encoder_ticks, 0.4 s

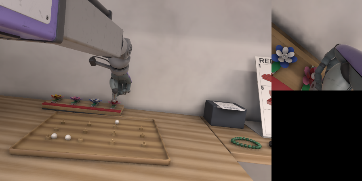R joints 1 85 285 7 -49 -12, 922 23 46, 1 0 -100, 99 15 1, 0, tips 17 42 102, 20 54 103, 7 36 86, -9 31 78, -18 33 70. Torso joints 628. Base. Camera 147 -200 225, 97 18 -16, 20 -98 9
2055,3020,285,2131,1495,1912,0,17,42,102,20,54,103,7,36,86,-9,31,78,-18,33,70,628,0,0,2048

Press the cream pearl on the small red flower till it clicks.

2055,3010,287,2131,1503,1910,0,19,54,95,23,40,93,7,33,80,-9,30,72,-16,31,64,627,0,0,2048
